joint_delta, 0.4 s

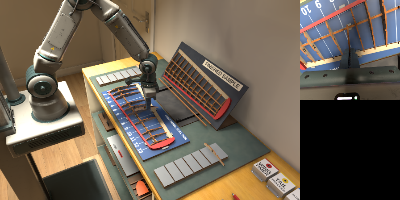R joints 5 28 -20 118 16 36 -21, 469 -158 84, 0 0 -100, 26 96 0, 3. Torso joints 541. Base. Camera 66 -926 801, 37 69 -62, 89 -46 2

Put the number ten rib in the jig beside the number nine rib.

R626523541481478488293497 B500500500
